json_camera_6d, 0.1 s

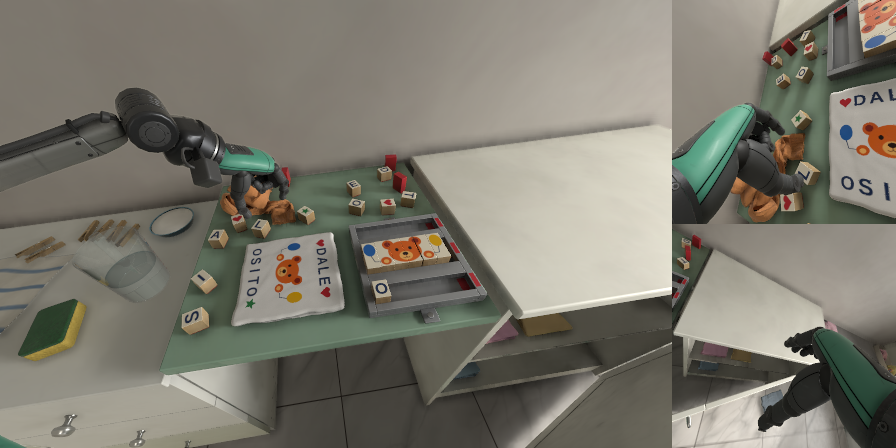R 456 1 47, 7 72 69, 24 -69 68, 96, tips 15 -12 123, 21 106 124, 4 106 125, -13 107 122, -28 104 102. L -137 -40 478, -2 64 77, -76 49 -43, 42, tips 15 -8 124, 15 -85 125, 6 -44 74, -10 -40 66, -21 -39 60. Base. Head 15 28. Camera 377, -7 -72 -69
{"right": {"position": [0.456, 0.001, 0.047], "rotation": [-0.968, -0.120, 0.221, 0.241, -0.688, 0.685], "gripper": 0.096, "thumb": [0.015, -0.012, 0.123], "index": [0.021, 0.106, 0.124], "middle": [0.004, 0.106, 0.125], "ring": [-0.013, 0.107, 0.122], "little": [-0.028, 0.104, 0.102]}, "left": {"position": [-0.137, -0.040, 0.478], "rotation": [0.654, 0.589, -0.474, -0.756, 0.494, -0.429], "gripper": 0.042, "thumb": [0.015, -0.008, 0.124], "index": [0.015, -0.085, 0.125], "middle": [0.006, -0.044, 0.074], "ring": [-0.010, -0.040, 0.066], "little": [-0.021, -0.039, 0.060]}, "base": [0.000, 0.000, 0.000], "head": [0.255, 0.492]}

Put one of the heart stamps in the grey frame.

{"right": {"position": [0.456, 0.001, 0.047], "rotation": [-0.968, -0.119, 0.222, 0.242, -0.688, 0.685], "gripper": 0.096, "thumb": [0.015, -0.012, 0.123], "index": [0.021, 0.106, 0.124], "middle": [0.004, 0.106, 0.125], "ring": [-0.013, 0.107, 0.122], "little": [-0.028, 0.104, 0.102]}, "left": {"position": [-0.195, -0.048, 0.492], "rotation": [0.498, 0.689, -0.527, -0.867, 0.387, -0.314], "gripper": 0.042, "thumb": [0.015, -0.007, 0.124], "index": [0.015, -0.085, 0.125], "middle": [0.006, -0.044, 0.074], "ring": [-0.010, -0.040, 0.066], "little": [-0.021, -0.039, 0.059]}, "base": [0.000, 0.000, 0.000], "head": [0.254, 0.492]}
